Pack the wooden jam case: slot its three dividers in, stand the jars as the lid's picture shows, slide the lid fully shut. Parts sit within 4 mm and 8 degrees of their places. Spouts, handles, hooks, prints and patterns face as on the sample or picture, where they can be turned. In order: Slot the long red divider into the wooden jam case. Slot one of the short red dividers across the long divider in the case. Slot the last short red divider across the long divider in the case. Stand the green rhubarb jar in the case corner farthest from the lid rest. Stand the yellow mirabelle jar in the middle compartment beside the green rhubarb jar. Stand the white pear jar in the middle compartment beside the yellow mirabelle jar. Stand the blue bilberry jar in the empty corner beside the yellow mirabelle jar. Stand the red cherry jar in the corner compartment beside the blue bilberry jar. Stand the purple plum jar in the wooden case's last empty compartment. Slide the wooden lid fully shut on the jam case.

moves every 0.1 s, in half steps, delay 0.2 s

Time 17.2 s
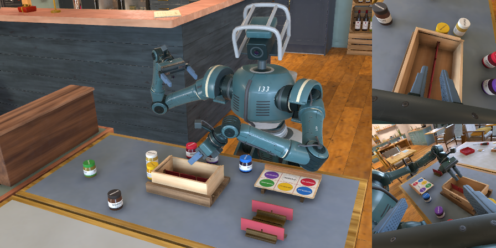C523 R490626655546533418412507453110e459677729 L499678577438572531545499590029e599668560

L597506429
L597506427
L597506427
L597508427
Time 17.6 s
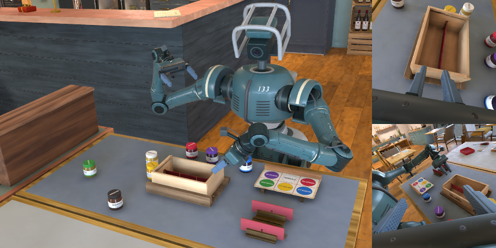C523 R490626655546533418412507453110e459677729 L519679562438572531545499589030e619669558

L595506427
L595506427
L597508427
L595508427
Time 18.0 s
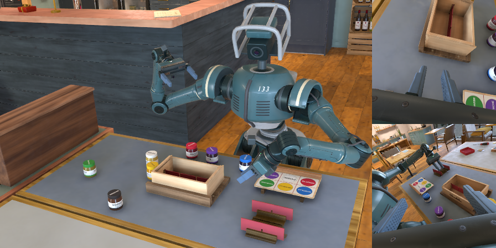C523 R490626655546533418412507453110e459677729 L540681547438572531545500589030e635667561

L586516433
L572524445
L553530460
L539528470498500500500
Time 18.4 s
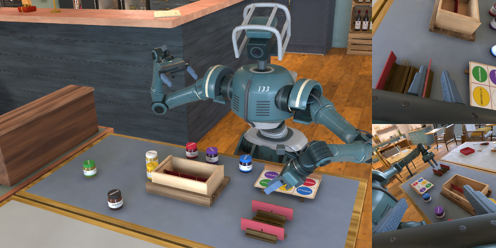C523 R490626655546533418412507453110e459677729 L559683532438572531545499589030e645665563

L521518483
L507508495500500500500
L500502500
hold
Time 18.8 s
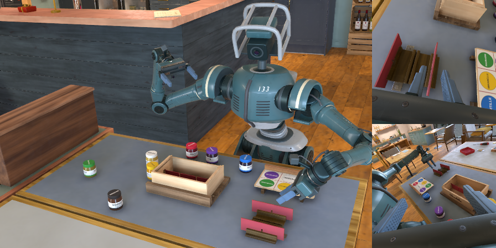C523 R490626655546533418412507453110e459677729 L566688527438572531545500589030e648665565

L498500502500500500490
L482512509
L465530518500498500500
L454540523
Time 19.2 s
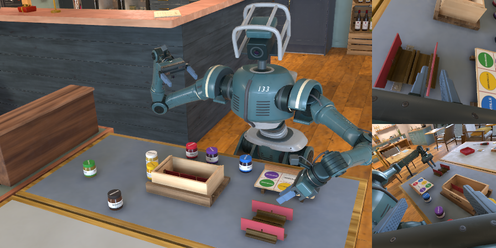C523 R490626655546533418412507453110e459677729 L566688527438572531545500589020e648665565

L454538523
L458532521
L465528518
L478518513
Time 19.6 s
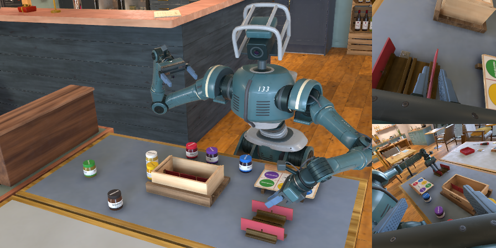C523 R490626655546533418412507453110e459677729 L556696532438572531544500590020e646669565

hold
L498500500
L500500500500500500480
L500500500
hold
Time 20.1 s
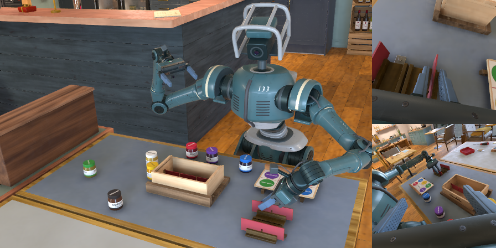C523 R490626655546533418412507453110e459677729 L553699534438572531544500590020e643671564

hold
hold
hold
L500482500
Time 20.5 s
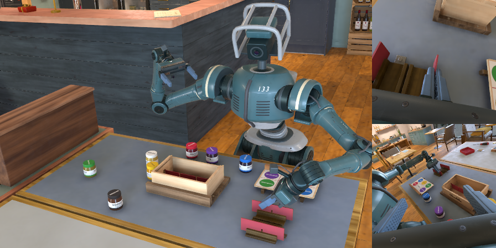C523 R490626655546533418412507453110e459677729 L552699534438572531544500590002e643671564

L500462500
L500438500
L493424505500496500500
L468416519500482500500
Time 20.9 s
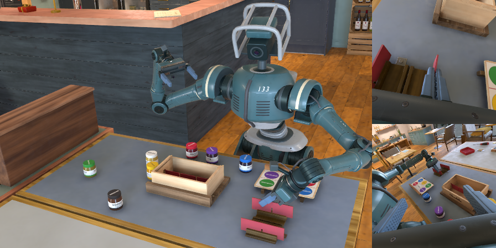C523 R490626655546533418412507453110e459677729 L552695534438572531544500590002e643670564

L442424535500466500500
L417452549500452500500
L403482557500444500500
L399498560500438500500
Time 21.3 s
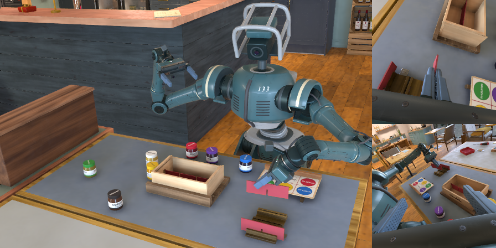C523 R490626655546533418412507453110e459677729 L548681536436572525536500593002e642665562

L399502560500438500500
L401502561500438502500
L401502559500436502500
L403500559500436502500
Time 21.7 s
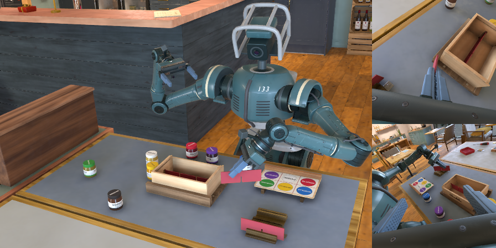C523 R490626655546533418412507453110e459677729 L528677548431573497497501600002e632666559

L403498559500436502500
L405500559500436502500
L407500562500438502500e334470548
L409502562500440500500e347440558
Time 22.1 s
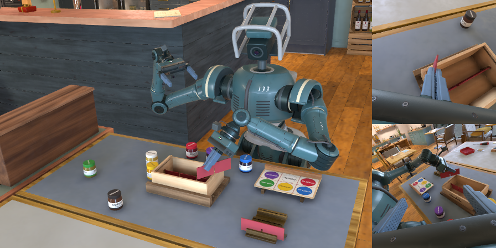C523 R490626655546533418412507453110e459677729 L505677562441572464449500586002e602666559

L416500557500444500500e365424567
L436500546500456502500e400434563
L458500532500470502500e437456548
L479500515502484500500e471480526
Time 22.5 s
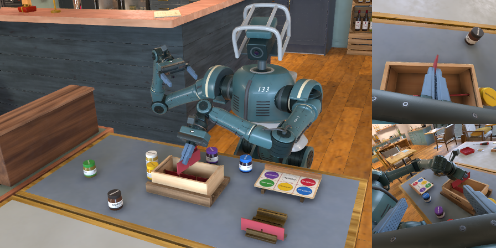C523 R490626655546533418412507453110e459677729 L486678575461572443418501557002e570656570

L493500505502496500500
hold
hold
L499508506
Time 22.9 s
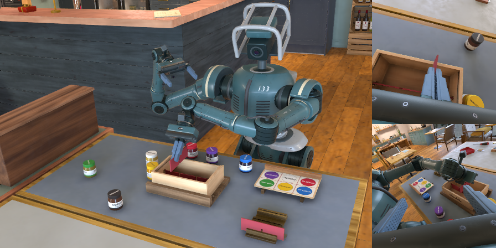C523 R490626655546533418412507453110e459677729 L480678579470572438410500544002e561650577

L498516510e500494500
L499518508e502492498
L500516502e505494497
L499514496502500500500e503496496
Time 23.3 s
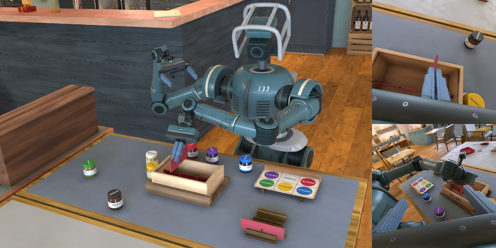C523 R490626655546533418412507453110e459677729 L480679580469572438411500545002e561650577

L497514491e505504497
L499512494e502510498
L500514498e500508500
L500524502e500510500
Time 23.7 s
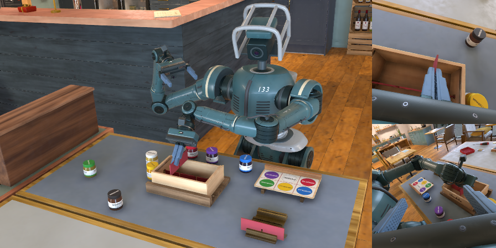C523 R490626655546533418412507453110e459677729 L480682579469572438411500545002e562650577

L500526502
L502530502
L502532500
L500534500
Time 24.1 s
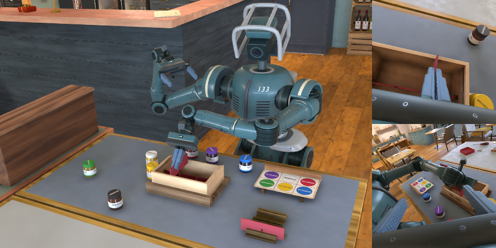C523 R490626655546533418412507453110e459677729 L480687579469572438411500545002e562652577

L500532500
L500534500
L500532500
L500530500
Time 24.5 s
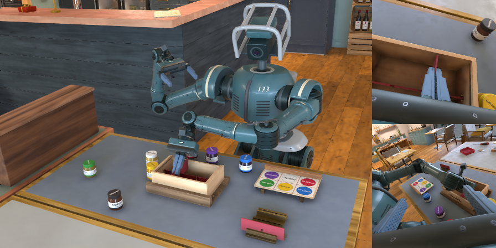C523 R490626655546533418412507453110e459677729 L480693580469572438411500545002e562655577

L500528500
L500516500
L500506500
hold
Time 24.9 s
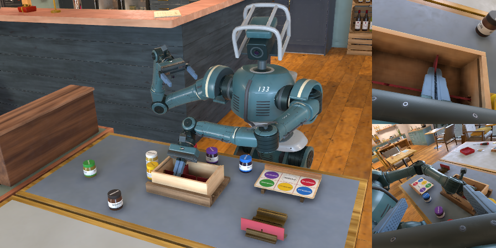C523 R490626655546533418412507453110e459677729 L480699580469572438411500545002e562658577

hold
L500500500
hold
hold
hold
L500500500500500500511
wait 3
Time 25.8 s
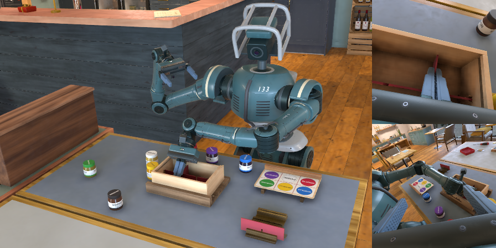C523 R490626655546533418412507453110e459677729 L480699580469572438411500545005e562658577

R495504493500504500460 L500494500
R480512474504516503460 L500480500
R461522453508530503462 L500462500
R441534429510546504500 L500448500
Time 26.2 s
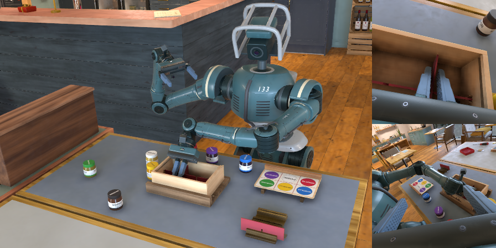C523 R490626655546533417411507454108e459677729 L480699580469572438411500545013e562658577

R429542417512554504500 L500442500
R426542419512556504500e494432536 L500444500
R429540427512554502500e484446499 L500448498
R421544428512558500500e472486435 L509456485500518498500
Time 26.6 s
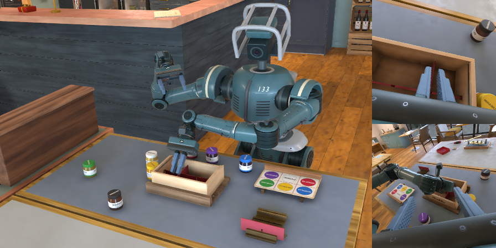C523 R479633641519540410402507482072e459671735 L480689580469572438411499545013e562653577

R410548420514566498500e464512387 L518464462502544498517
R406550418517572497500e469510369 L534480441505566497500
R405552424517576495500 L546496429505580495500
R399556435515580492500 L559506423505582495500
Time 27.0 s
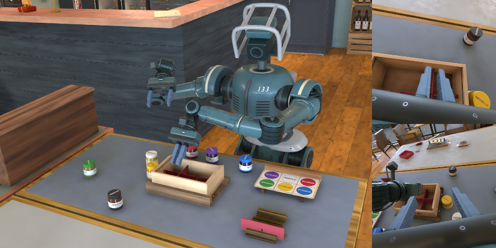C523 R462643626482549415403506524070e454666725 L481680576461573444418500557013e568649571

R396560442516582490500 L570510418505574495500
R396564454516584486500e500472401 L579506416503564496500
R394566468515588482500e499446419 L583504414501556496500
R390566492511590482500e501436435 L587504415501548496500
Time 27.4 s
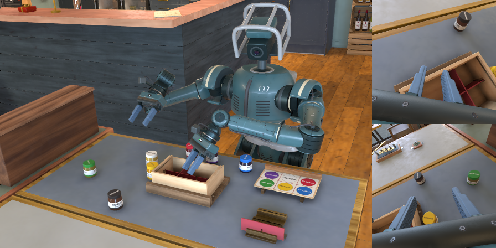C523 R442655612445560443431505572070e451667699 L493680560440576474460499592030e598651557

R391566512507590481500e505442444 L586504419501544496500
R396562525505584481500e508444449 L582504422499540496500
R406558527501578480500e513448443 L576504430498536498500
R417552523499568484500e520462438 L572504433498532498500e520502499
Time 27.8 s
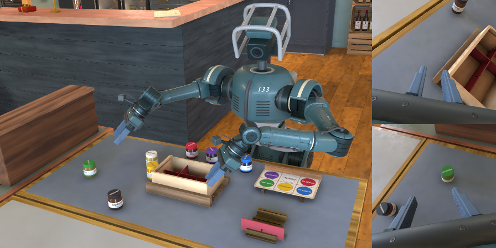C523 R419669609431572489487502599070e452656685 L512681543437577497495499600030e619653556

R429548511498552488500e527482434 L572504433498530498500e518506503
R437546500497538491500 L574502431498530498500e506504501
R449540490497524493500 L581502424498532498500e496494499
R460536485 L586506419499534496500
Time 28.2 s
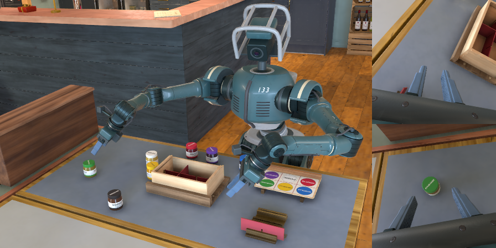C523 R402680614443579521535500594070e456648673 L527681528439578511518500598030e625655556

R476522486 L579510424498530498500
L568522434498522498500
L551528448498512498500
L537528461
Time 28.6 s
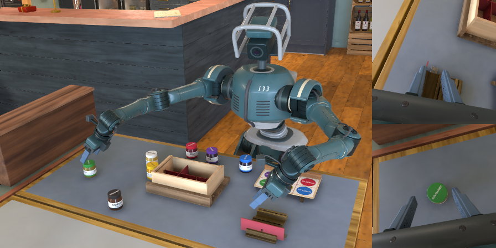C523 R393687612448581526545500590070e463648660 L545682512444579525540500592030e622653556

L520520479
L508510491
hold
hold
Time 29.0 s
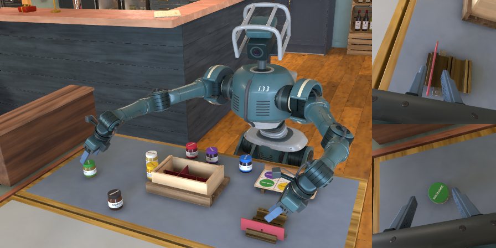C523 R393687611447581526544500590070e463648660 L553688504446580527545500589030e617652556

L480518511500500500490
L464534520
L456542523
L460536520
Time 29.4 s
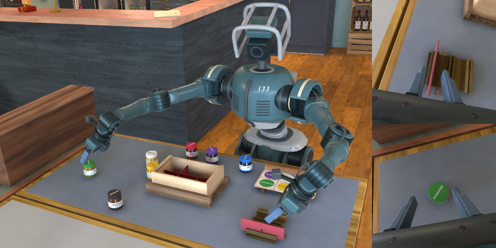C523 R393687611447581526544500590070e463648660 L552689504446580527545500589028e617653556

L465532518
L471526516
L482516509
hold
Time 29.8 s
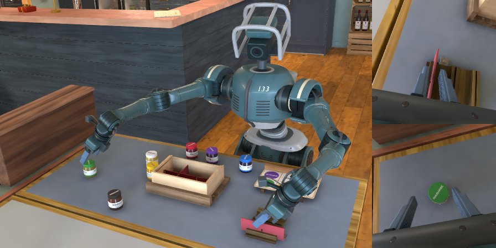C523 R393687611447581526544500590070e463648660 L544697509446580527545500589020e615657556

hold
L500498498500500500480
hold
L500500500
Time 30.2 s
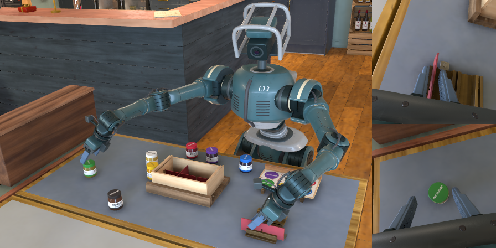C523 R393687611447581526544500590070e463648660 L541699510446580527545500589020e614659556

hold
hold
hold
hold
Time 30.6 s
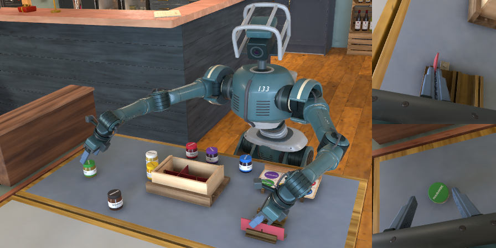C523 R393687611447581526544500590070e463648660 L541699510446580527545500589002e614658556

hold
L500484500
L500462500
L500434502500498500500
L495418507500494500500
L479420529500480500500
L461430550500466500500
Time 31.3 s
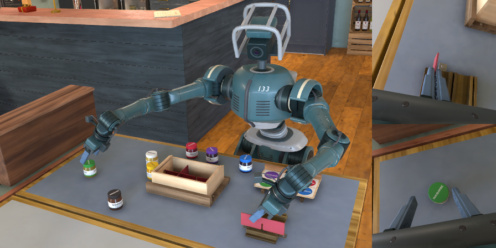C523 R393687611447581526544500590070e463648660 L541692510446580527544500590002e615655556

L446454568500450500500
L436480583500440500500
L432498592502436502500
L432502594502436502500
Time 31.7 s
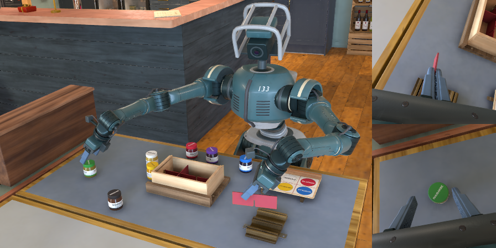C523 R393687611447581526544500590070e464648660 L534677519442580513522500597002e623652556

L434502593502436502500
L436502591502436500500
L437502589500434500500
L434502593500430500500
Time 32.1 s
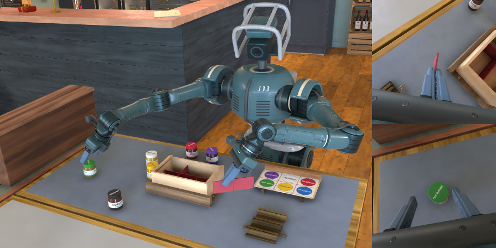C523 R393687611447581526544500590070e464648660 L520677538442580486477501597002e624651556

L434502594500428500500
L438500595500430502500
L445500588500436502500
L456500568500450502500
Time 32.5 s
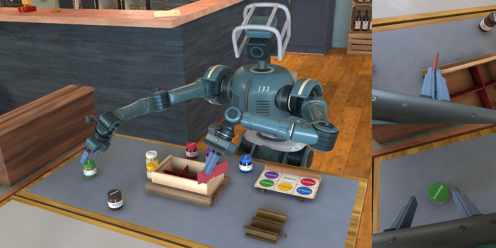C523 R393687611447581526544500590070e463648660 L508678555452580463439500579002e601647557

L472500544500466500500
L489502520
hold
L500500500
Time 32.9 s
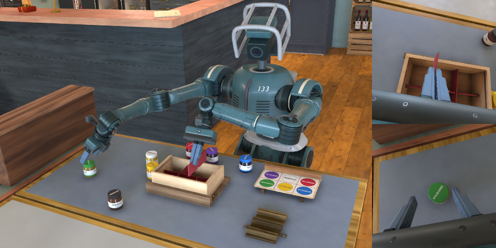C523 R393687611447581526544500590070e463648660 L497678572472580446412500547002e577645566

hold
L500502500
L498508502502498500500
L497514504
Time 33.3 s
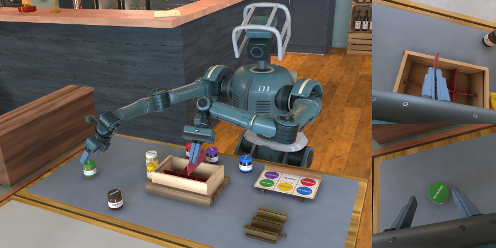C523 R393687611447581526544500590070e463648660 L496678573473580446411500545002e576645566

L497516504
L500516500
L499514496
L497512493
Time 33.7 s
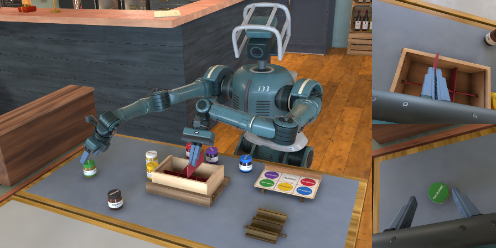C523 R393687611447581526544500590070e463648660 L496680573473580446410500544002e575646567

L497512495
L498516498
L502522500
L502528502
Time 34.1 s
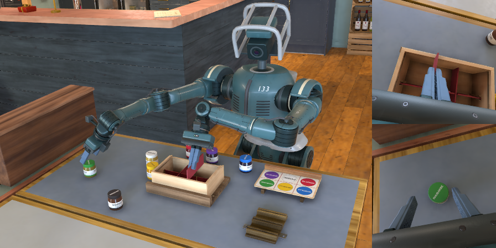C523 R393687611447581526544500590070e463648660 L495683572473580446410500545002e575648566

L502532502
L500532502
L500534500
L500534500
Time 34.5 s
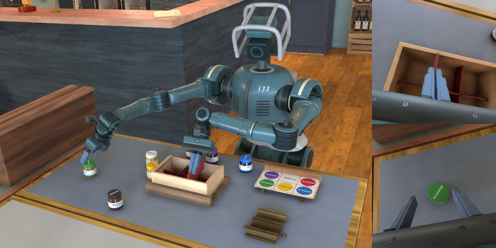C523 R393687611447581526544500590070e463648660 L496689572473580446410500544002e576651566

L500534500
L500532500
L500532500
L500538500
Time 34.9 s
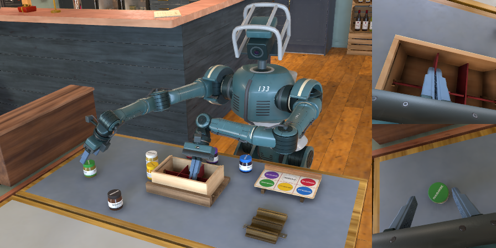C523 R393687611447581526544500590070e463648660 L496695572473580446410500544002e576654566

L500540500
hold
hold
L502524502
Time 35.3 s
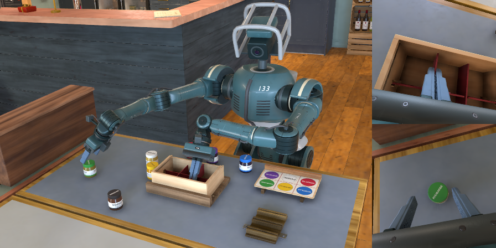C523 R393687612447581526544500590070e463648660 L495695572472579445410499544002e576655566

L502512502
L502506502
L502500502
L502498502
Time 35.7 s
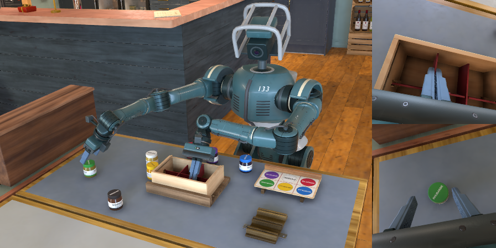C523 R393687611447581526544500590070e463648660 L495695572472579445410499544002e576655566

hold
hold
hold
hold
L500498500500500500500
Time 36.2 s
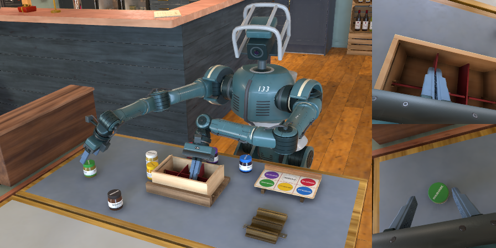C523 R393687611447581526544500590070e463648660 L496695572473580446410500544002e576654566

L500498500498500502500
L500502500
L500508500498500502500
L500512500
L500514500
L498512500
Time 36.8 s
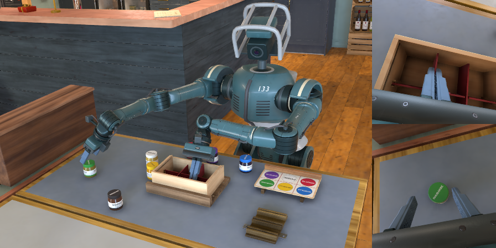C523 R393687611447581526544500590070e463648660 L496695572473579445410500544002e576655566

L500512500
L500514500
L500514500
hold
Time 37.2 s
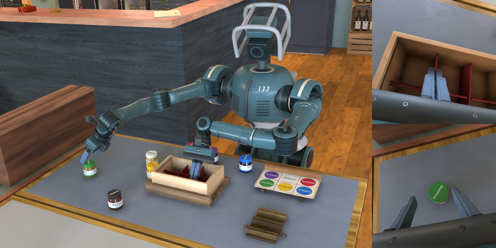C523 R393687611447581526544500590070e463648660 L496697572472579445410500544002e576656566

hold
L500500500
hold
hold
hold
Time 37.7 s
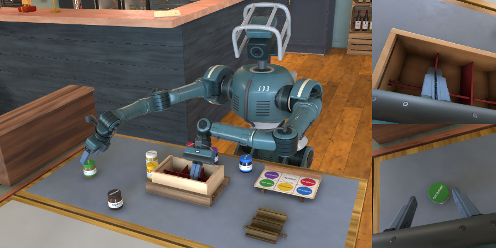C523 R393687611447581526544500590070e463648660 L496699572472578444410500544002e576656567

L500500500500500500511
hold
hold
hold
R499506504 L500494500
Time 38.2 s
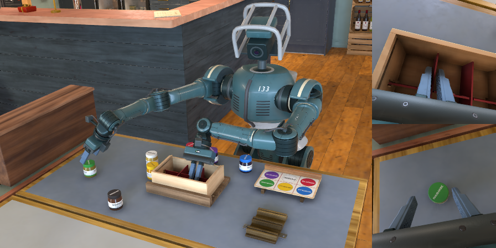C523 R393687611447581526544500590070e463648660 L496699572472578444410500544012e576656567

R498518512 L500482500
R495528517 L500466500
R494530513 L500450500
R493526505 L500438498
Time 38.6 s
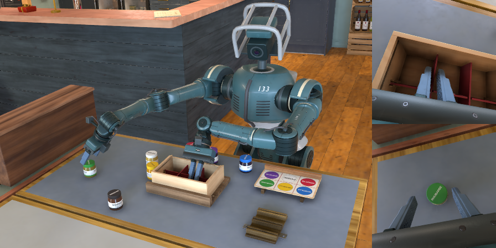C523 R393690613447581526544500590070e462649661 L496696572472578444410500544013e576656566

R496522501 L500436500
R498516502500500500465 L506438489
R498508500 L521448461
L540462430
